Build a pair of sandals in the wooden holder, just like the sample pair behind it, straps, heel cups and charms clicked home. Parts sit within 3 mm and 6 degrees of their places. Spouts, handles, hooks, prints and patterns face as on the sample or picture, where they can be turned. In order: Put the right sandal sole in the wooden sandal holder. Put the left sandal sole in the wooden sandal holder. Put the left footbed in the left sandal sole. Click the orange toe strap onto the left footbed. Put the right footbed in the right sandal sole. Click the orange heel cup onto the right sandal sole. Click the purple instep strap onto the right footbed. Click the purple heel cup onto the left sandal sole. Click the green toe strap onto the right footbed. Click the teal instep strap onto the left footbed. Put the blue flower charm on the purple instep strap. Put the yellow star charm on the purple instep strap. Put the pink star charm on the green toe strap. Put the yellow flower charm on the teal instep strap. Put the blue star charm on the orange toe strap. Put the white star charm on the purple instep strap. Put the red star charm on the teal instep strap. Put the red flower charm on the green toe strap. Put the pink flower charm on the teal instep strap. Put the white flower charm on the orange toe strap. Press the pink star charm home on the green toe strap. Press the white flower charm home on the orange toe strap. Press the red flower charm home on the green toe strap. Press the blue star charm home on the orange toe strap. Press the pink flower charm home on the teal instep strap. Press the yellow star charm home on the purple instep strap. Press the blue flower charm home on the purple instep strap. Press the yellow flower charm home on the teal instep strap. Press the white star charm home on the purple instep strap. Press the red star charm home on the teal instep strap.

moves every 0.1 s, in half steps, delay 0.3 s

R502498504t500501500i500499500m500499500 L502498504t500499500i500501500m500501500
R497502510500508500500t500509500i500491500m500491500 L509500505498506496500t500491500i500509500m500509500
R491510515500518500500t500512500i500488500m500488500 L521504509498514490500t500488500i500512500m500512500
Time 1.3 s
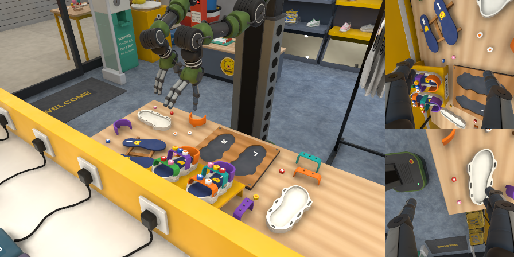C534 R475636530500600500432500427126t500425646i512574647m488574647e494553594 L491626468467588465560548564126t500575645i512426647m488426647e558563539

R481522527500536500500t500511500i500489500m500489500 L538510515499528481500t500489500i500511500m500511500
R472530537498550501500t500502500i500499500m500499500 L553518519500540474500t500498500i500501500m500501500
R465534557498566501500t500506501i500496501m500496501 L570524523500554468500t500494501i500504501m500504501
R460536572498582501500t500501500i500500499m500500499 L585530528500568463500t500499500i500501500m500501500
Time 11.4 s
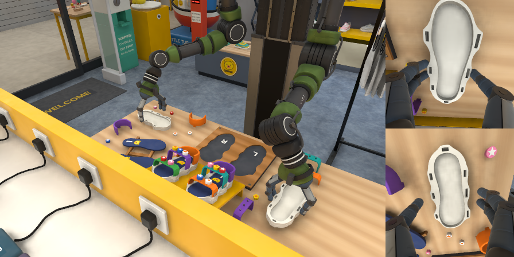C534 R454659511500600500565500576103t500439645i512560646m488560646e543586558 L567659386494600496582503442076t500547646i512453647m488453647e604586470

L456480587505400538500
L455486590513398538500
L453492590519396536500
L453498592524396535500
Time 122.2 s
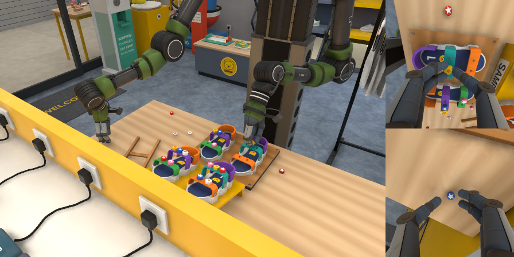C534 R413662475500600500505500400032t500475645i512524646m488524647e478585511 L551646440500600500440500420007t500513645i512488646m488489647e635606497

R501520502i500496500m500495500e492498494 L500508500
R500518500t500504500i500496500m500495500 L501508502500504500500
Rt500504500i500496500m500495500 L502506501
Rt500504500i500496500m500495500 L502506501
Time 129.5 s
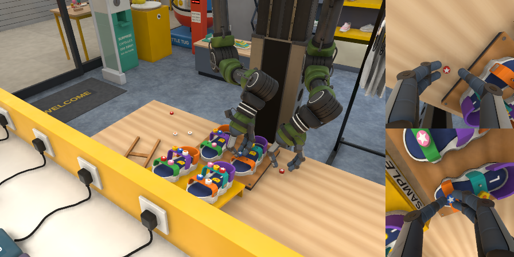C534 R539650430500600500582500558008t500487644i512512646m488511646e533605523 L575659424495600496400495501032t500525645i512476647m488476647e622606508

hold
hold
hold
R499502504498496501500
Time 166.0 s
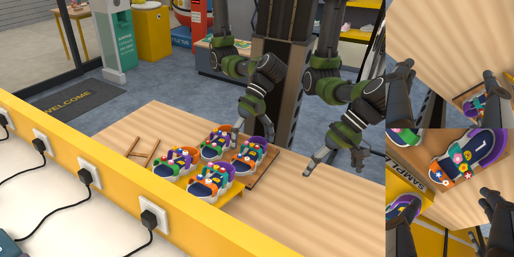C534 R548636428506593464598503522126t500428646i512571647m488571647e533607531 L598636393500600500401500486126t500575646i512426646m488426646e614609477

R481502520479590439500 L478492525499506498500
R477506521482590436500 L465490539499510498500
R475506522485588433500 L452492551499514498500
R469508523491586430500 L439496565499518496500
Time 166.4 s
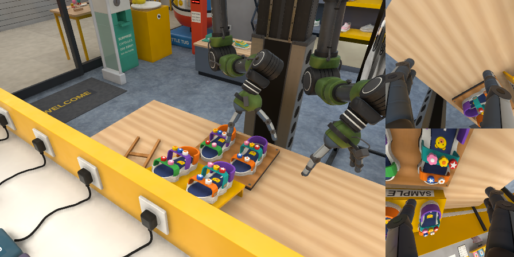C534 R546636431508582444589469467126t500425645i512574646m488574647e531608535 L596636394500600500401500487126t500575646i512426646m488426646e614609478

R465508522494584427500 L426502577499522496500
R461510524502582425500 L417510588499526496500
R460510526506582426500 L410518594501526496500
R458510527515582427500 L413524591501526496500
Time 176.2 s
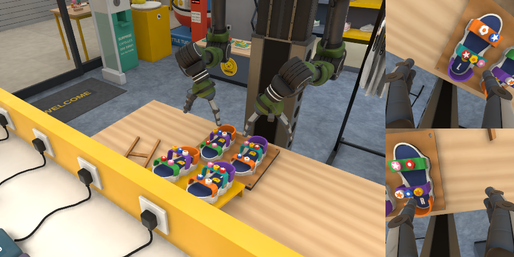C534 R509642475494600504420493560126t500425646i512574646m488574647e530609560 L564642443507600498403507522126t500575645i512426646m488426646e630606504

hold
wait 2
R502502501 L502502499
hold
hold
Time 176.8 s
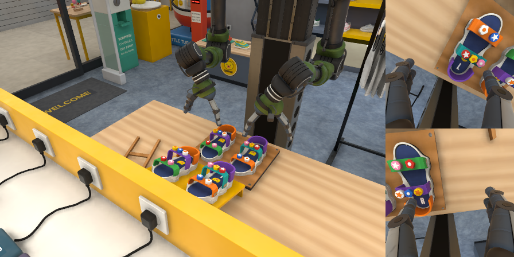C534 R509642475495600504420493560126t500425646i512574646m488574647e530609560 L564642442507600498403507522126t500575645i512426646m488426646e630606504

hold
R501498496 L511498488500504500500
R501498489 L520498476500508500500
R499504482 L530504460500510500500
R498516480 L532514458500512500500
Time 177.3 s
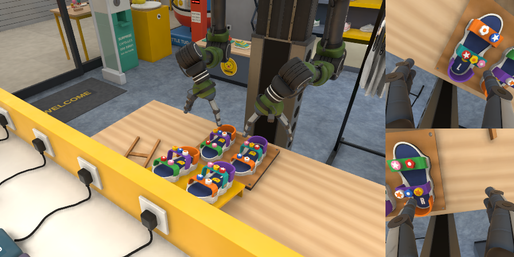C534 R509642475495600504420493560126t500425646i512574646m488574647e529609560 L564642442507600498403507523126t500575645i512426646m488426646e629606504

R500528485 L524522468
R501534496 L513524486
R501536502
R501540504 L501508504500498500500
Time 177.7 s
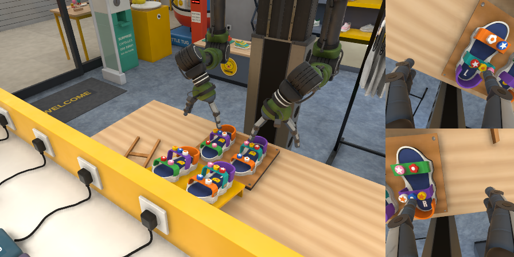C534 R509644472495600504420493560126t500425646i512574646m488574647e528609558 L569644435506600498405507529126t500575645i512426646m488426646e625607503

R501546504 L504506513499484498500
R502548501 L505506519499470498500
R502546501 L504506515499472498500
R504538501 L504510507
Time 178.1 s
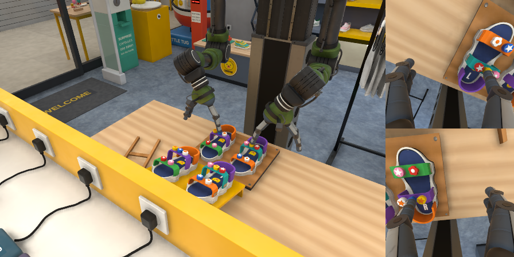C534 R509647472498600500420499560126t500423645i512574646m488574647e529609559 L569646435506600498404506527126t500575645i512426646m488426646e625607504

R506522500t500504502 L502522499
R506504500 L501532498
R506488498t500504502 L501542498
R506478498t500504502 L502548499t500498501
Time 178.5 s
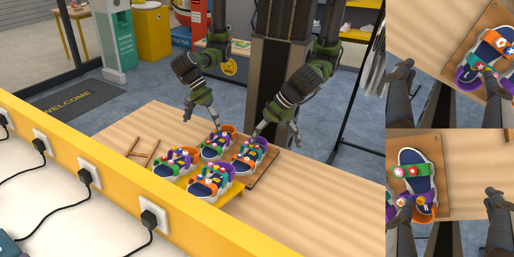C534 R509648472501600497420503560126t500423644i512574646m488574647e530609560 L570646438505600498401506514126t500576645i512426646m488426646e628606508

R509478495509502510500 L502546499t500497502
R512482492506506507500t500501501 L500538500t500495503
R518492489503508503500t500498499 L498520501
R519502486502510501500 L496502501t500492504
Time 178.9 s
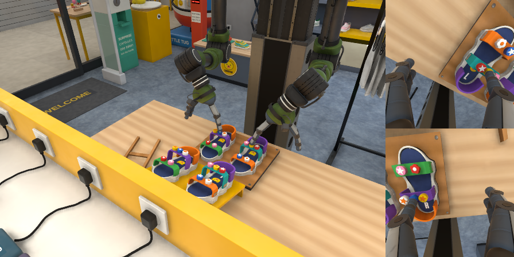C534 R511645472496600503421495560126t500427646i512574646m488574647e529609558 L571648437498600498401499515126t500579643i512426646m488426646e628605510

R514512490 L496488501t500492504
R507518494 L499478498501500481500t500493503
R502514499 L505476488500510485500t500494502
R502508499500498500500 L512480476500522492500
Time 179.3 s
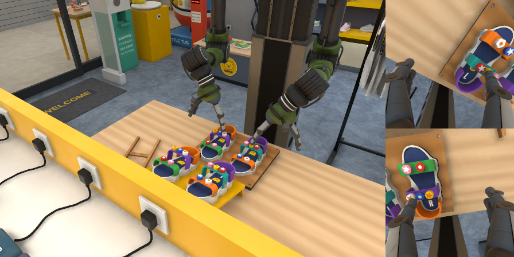C534 R514644470494600504424493565126t500425646i512574646m488574647e528609558 L570647437501600499401501515126t500576646i512426646m488426646e628605509

R496506495500486500500 L515490467499534496500t500501499
R490506486501474502500 L516500460499538498500t500504498
R490506488501476502500 L512512470499528498500t500505498
R494510493 L506518484
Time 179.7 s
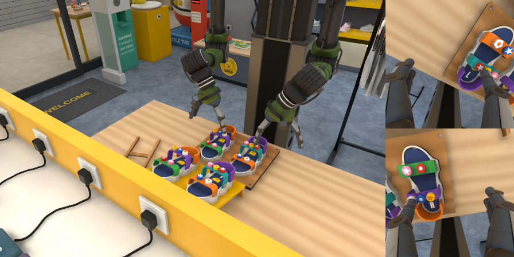C534 R514645469495600504423494563126t500425645i512574646m488574647e528609558 L571643434506600498404506526126t500570647i512426646m488426646e624607504

R498522501t500499500 L503516497
R501532502 L503508503500496500500
R501542502 L506506515499480498500
R501550502 L507506525499464498500
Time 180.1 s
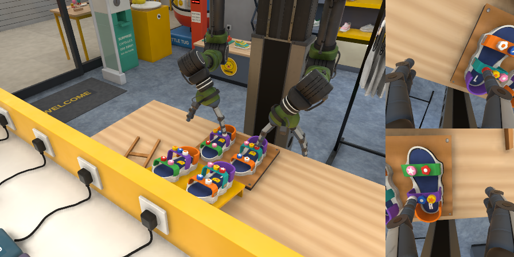C534 R512646467496600502416495554126t500425645i512574646m488574647e527609555 L573645429506600497408506538126t500575645i512426646m488426646e621608500

R502548501 L509506531499452498500
R502542501t500502501 L507506531502452499500
R504524501 L505506519501466498500
R504506499t500504502 L504510507
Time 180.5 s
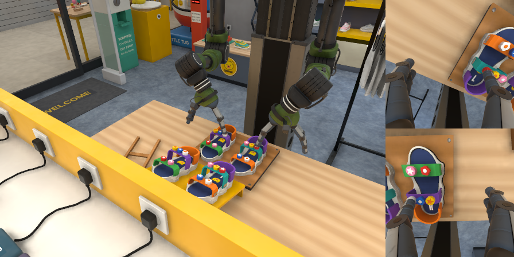C534 R512648468500600497416501554126t500422644i512574646m488574647e528609557 L574646434506600498402506521126t500576645i512426646m488426646e624606506

R506488498t500505503 L503520497499494498500t500498501
R506476498 L501532498
R511470501510502512500t500503501 L502540499t500496502
R516470506506506507500 L502546501
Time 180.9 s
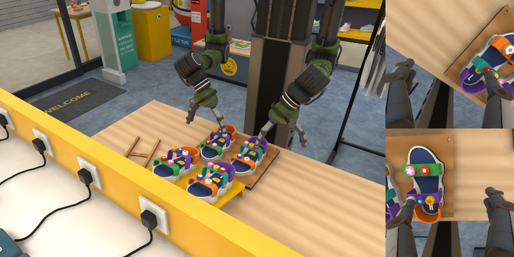C534 R512647468499600500416499555126t500425645i512574646m488574647e528609556 L574646436505600500400506507126t500578644i512426646m488426646e627605510

R523482506503510503500t500499499 L502544501t500494503
R523496508502510501500t500497499 L500538500t500492503
L500522500t500491504
R504502499500504500500 L500504500t500490504
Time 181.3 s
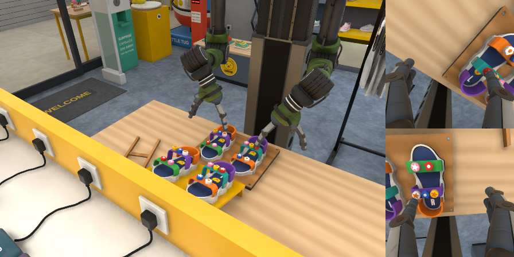C534 R516642469494600503418494557126t500427647i512574646m488574647e527609556 L574648436499600499400499507126t500580643i512426646m488426646e627604513

L500486500t500490505
L501474502501502481500t500490504
R500500500 L505470511500516485500t500491504
L510472520500532492500
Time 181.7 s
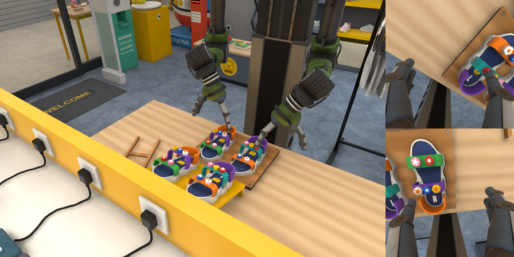C534 R517642470494600504420493560126t500425646i512574646m488574647e528609558 L574647436501600499400501507126t500577645i512426646m488426646e627605512

L509482518499528496500t500503499
L506492513499516498500t500506497
L502498506
Lt500504498
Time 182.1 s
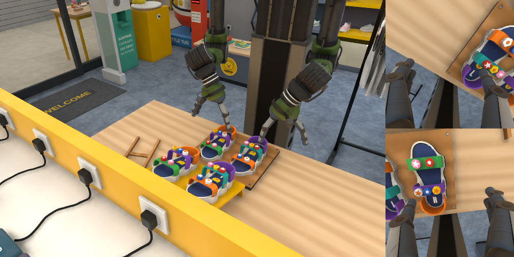C534 R517642469494600504420493560126t500425646i512574646m488574647e527609558 L575642438506600499402507520125t500569648i512426646m488426646e627605510

hold
R499500502 L500498500t500501500
R491496513 L504490491500498500500
R482490526 L507482479501494498500
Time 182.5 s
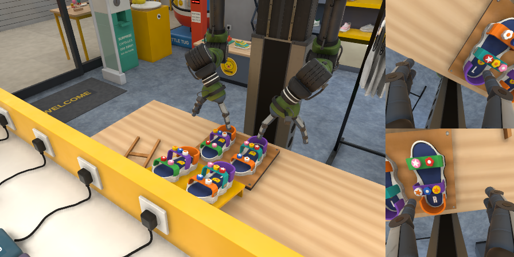C534 R517642469494600504420493560126t500425646i512574646m488574647e528609558 L575642438507600498403507522126t500575645i512426646m488426646e627605510

R468484542 L512472461501490496500
R458480556 L518468445501486496500
R446476567 L529470425501482498500
R442474575 L541476409500480500500
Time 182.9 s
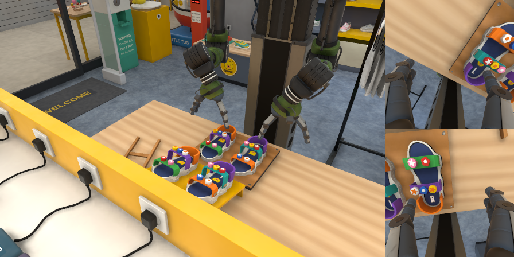C534 R514641473494600504420493560126t500425646i512574646m488574647e529609560 L576639435508600499402508519126t500575645i512426646m488426646e625606507

R443474572 L554484395499476502500
R450478566 L560492389497474505500
R461482553 L561500391498474507500
R474488539 L559504400498478507500
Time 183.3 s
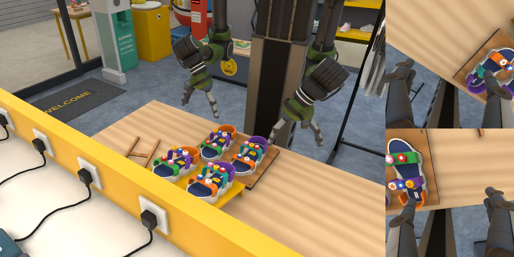C534 R504636485495600503420494560126t500425646i512574646m488574647e534608565 L583635419508600501401508507126t500575645i512426646m488426646e617609495

R485492521 L551506415498480507500
R494496510 L543508432498484507500
L531508450497488505500
L523506464497492505500
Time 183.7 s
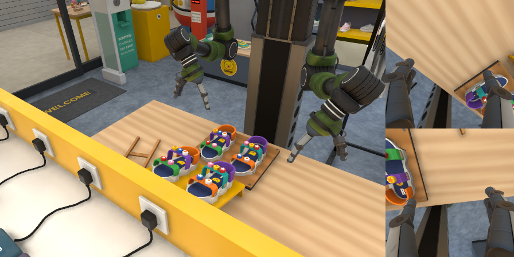C534 R498634493494600503420494560126t500425646i512574646m488574647e537608565 L593635401503600501400503492126t500575645i512426646m488426646e614610482

L514502482
L507500494
hold
hold
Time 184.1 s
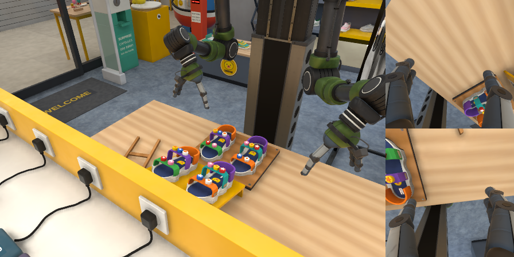C534 R498633493494600504420493560126t500425646i512574646m488574647e537608565 L598637393500600500401500486126t500575645i512426646m488426646e614609477

hold
L501498502500498500500
hold
hold
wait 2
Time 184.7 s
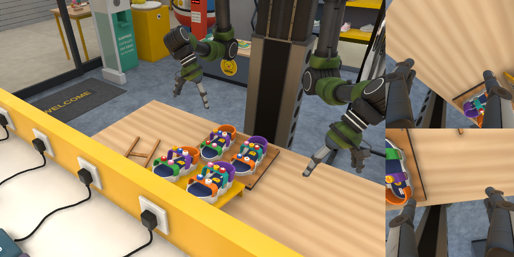C534 R498633493494600504420493560126t500425646i512574646m488574647e537608565 L598637393500600500401500486126t500575645i512426646m488426646e614609477

hold
hold
hold
hold
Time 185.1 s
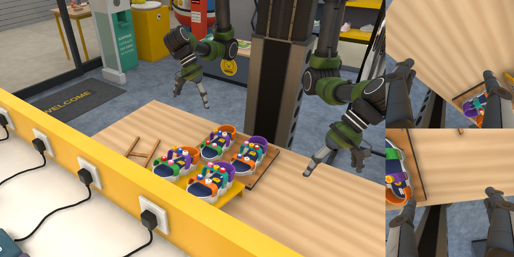C534 R498633493494600504420493560126t500425646i512574646m488574647e537608565 L598636393500600500401500485126t500575645i512426646m488426646e614609477

hold
hold
hold
hold
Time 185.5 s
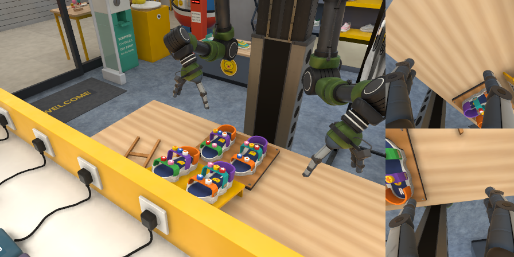C534 R498633493494600504420493560126t500425646i512574646m488574647e537608565 L598637393500600500401500485126t500575645i512426646m488426646e614609477

done
